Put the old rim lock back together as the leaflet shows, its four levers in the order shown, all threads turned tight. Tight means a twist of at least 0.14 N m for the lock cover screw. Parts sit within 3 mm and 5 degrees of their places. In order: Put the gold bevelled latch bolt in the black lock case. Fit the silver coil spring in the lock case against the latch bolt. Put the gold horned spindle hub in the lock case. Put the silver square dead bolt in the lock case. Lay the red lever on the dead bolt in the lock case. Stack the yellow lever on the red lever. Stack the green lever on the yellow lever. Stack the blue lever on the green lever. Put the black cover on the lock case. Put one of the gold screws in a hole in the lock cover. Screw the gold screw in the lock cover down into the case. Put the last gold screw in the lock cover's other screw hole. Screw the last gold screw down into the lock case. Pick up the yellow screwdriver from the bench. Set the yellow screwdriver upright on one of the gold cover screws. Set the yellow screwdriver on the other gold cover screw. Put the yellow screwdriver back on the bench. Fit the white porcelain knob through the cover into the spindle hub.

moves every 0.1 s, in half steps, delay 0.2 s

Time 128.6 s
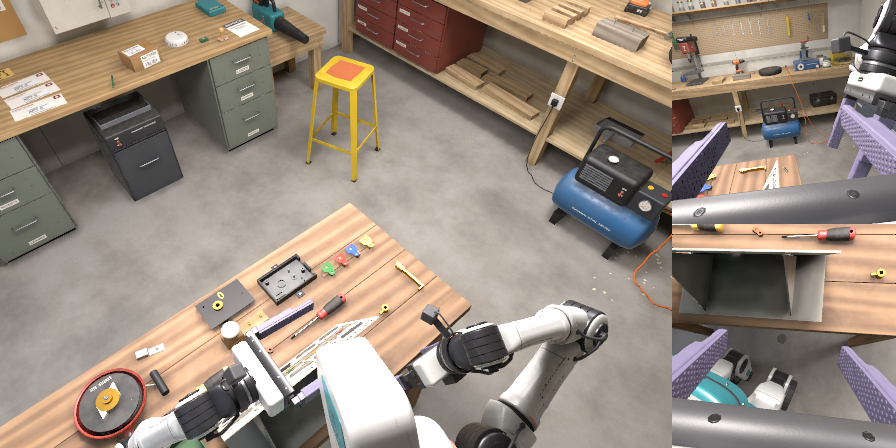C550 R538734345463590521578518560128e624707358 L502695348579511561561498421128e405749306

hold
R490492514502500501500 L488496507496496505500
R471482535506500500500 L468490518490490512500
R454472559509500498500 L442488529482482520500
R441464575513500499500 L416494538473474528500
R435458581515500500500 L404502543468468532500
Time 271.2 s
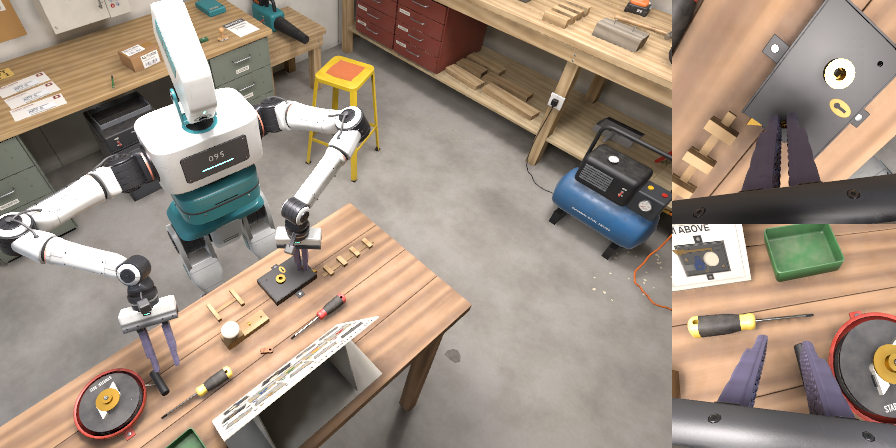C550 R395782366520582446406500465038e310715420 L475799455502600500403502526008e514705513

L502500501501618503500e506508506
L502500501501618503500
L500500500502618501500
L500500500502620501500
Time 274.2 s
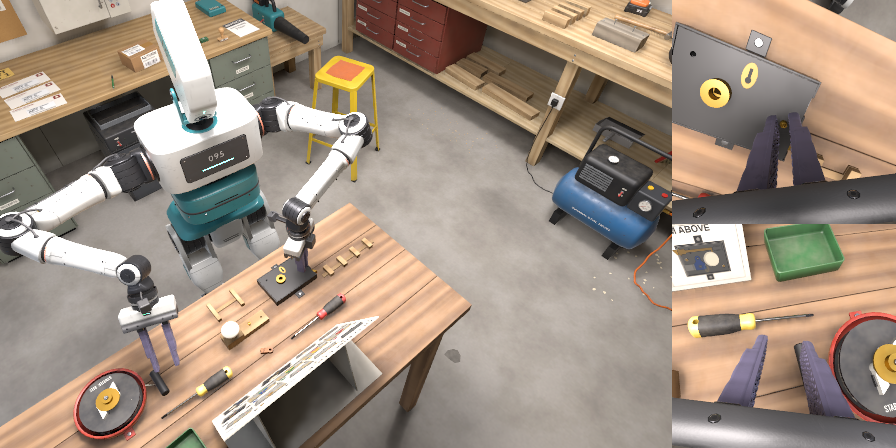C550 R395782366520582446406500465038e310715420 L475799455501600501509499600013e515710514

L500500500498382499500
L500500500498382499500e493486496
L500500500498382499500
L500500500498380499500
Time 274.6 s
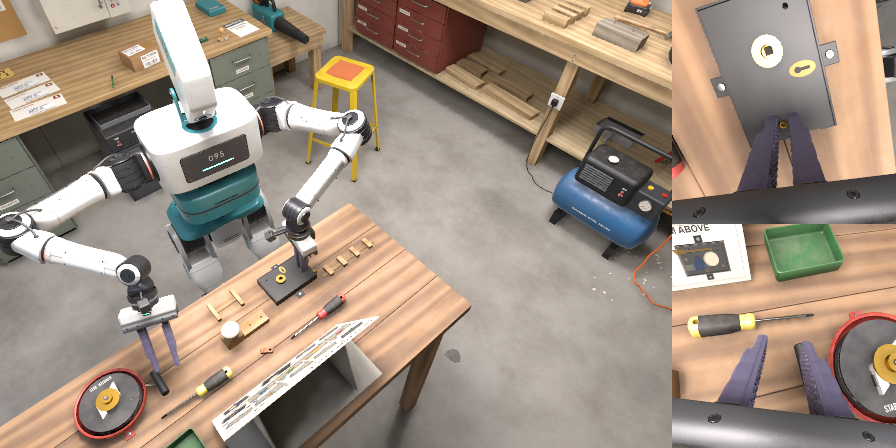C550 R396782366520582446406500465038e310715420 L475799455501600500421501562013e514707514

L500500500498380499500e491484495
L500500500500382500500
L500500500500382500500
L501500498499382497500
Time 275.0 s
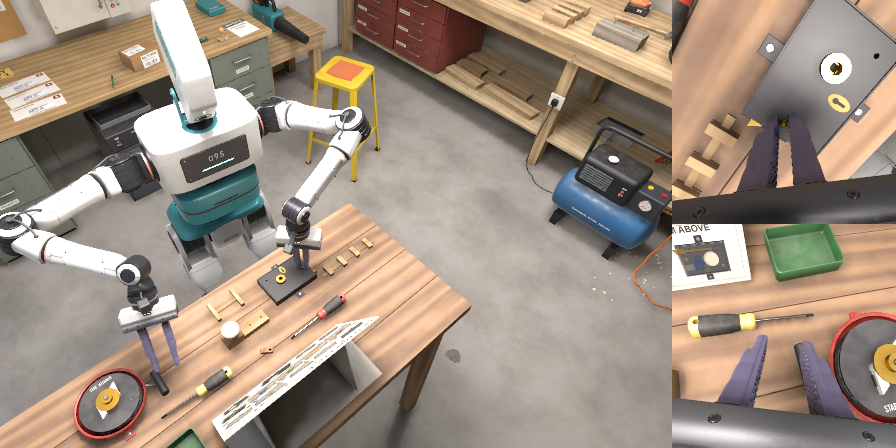C550 R396782366520582446406500465038e310715420 L475799455501600501401501488013e513704513

L500500500499382497500e488480493
L500500500498382499500
L500500500498382499500
L500500500500382500500
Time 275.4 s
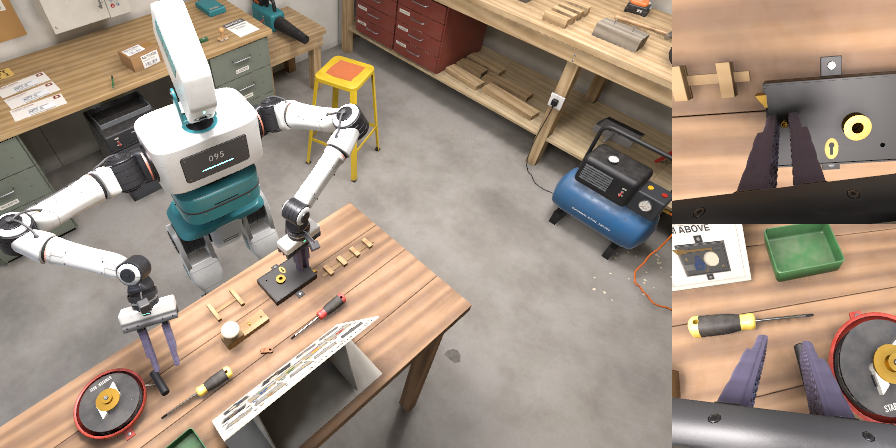C550 R395782366520582446406500465038e310715420 L475799455501600501447502415013e511700512

L500500500498380499500e485476494
L500500500499380497500
L500500500501390498487
L500500500500432500500
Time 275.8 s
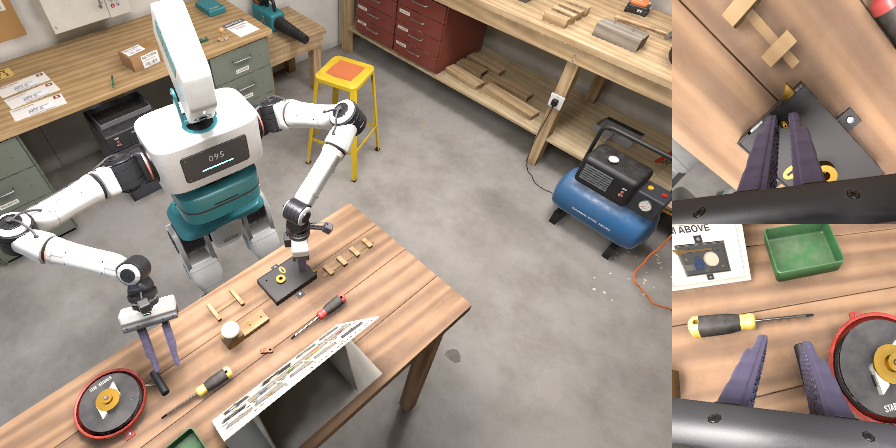C550 R396782366520582446406500465038e310714420 L475799455501600501533501405013e508696511

L500500500500476500500
L499500502500496500500
hold
hold
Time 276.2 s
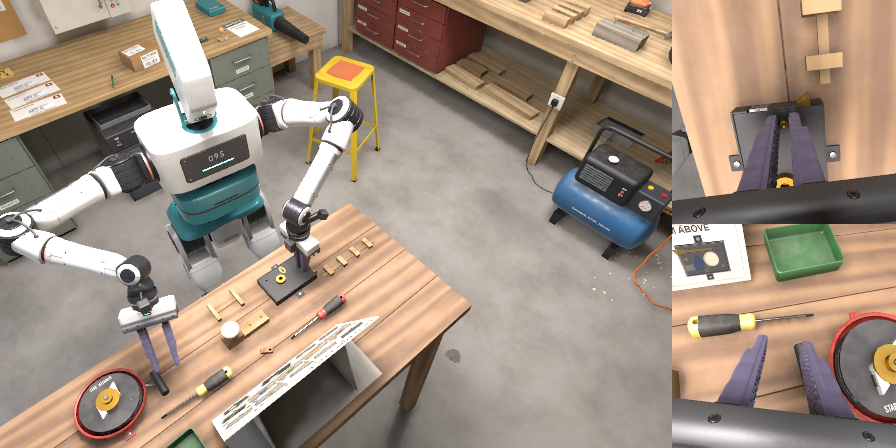C550 R396782366520582446406500465038e310715420 L475799455501600502568500427008e507694511

L500500500500508500500
L500500500500550500500
L500500500502594501500
L500500500502614501500
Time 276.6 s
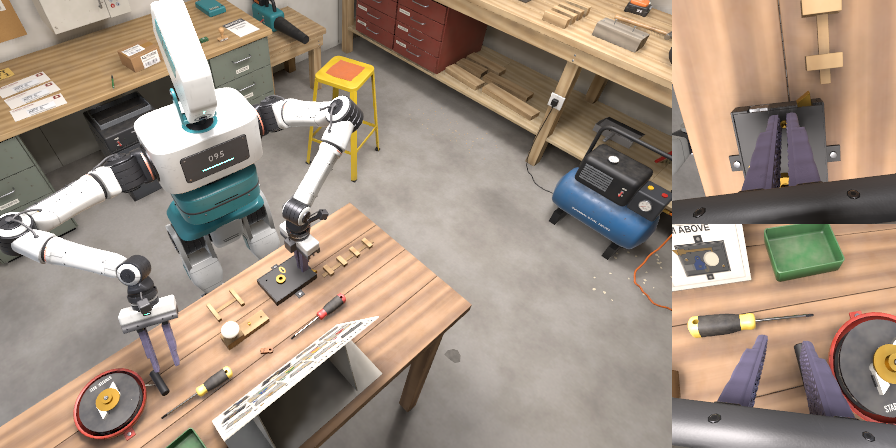C550 R395782366520582446406500465038e310715420 L475799455501600501563500422008e508695511

L500500500501618503500e511518504
L500500500501620503500
L500500500502620501500
L500500500502618501500
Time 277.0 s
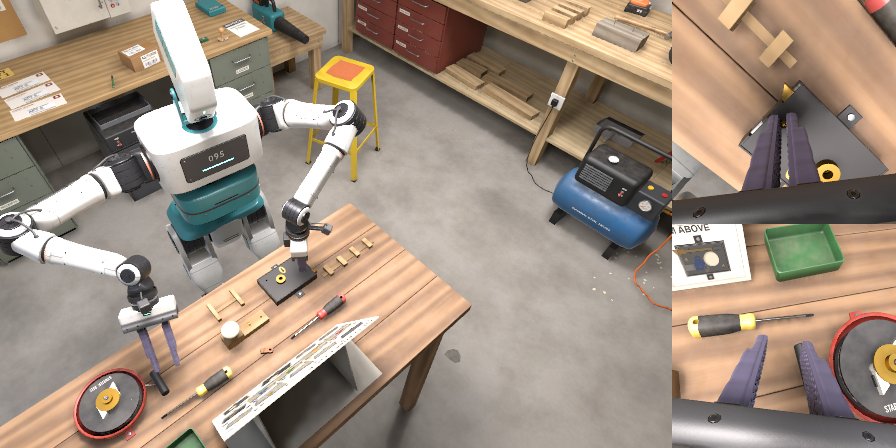C550 R396782366520582446406500465038e310714420 L475799455501600501483502401008e510699512

L499500502502618501500
L499500502501618503500e507514504
L499500502501618503500
L500500500502620501500
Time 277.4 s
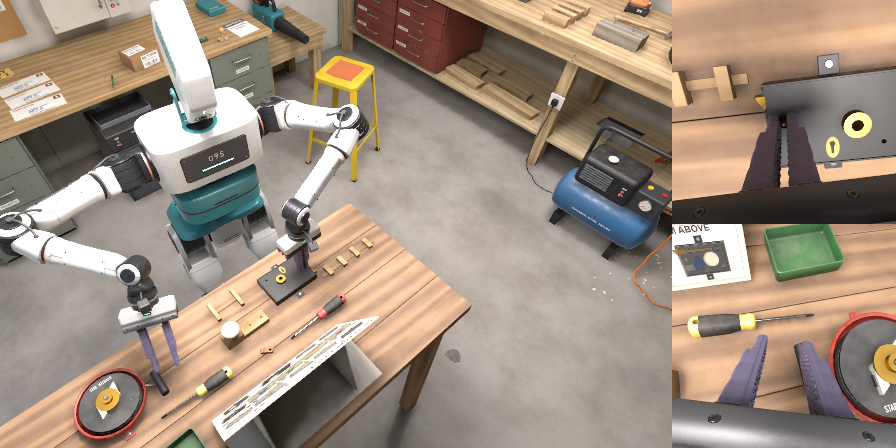C550 R396782366520582446406500465038e310715420 L475799455501600501408502461008e513703512

L500500500502620501500
L500500500502618501500e505512503
L502500501502618501500
L502500501502620501500
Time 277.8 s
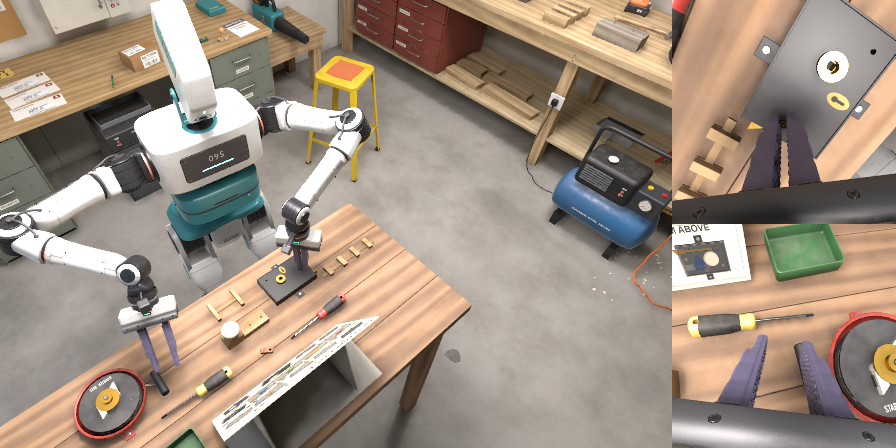C550 R395782366520582446406500465038e310715420 L475799455501600501407501537008e514707513

L502500501502620501500e505510503
L500500500502618501500
L500500500502618501500
L500500500502618501500
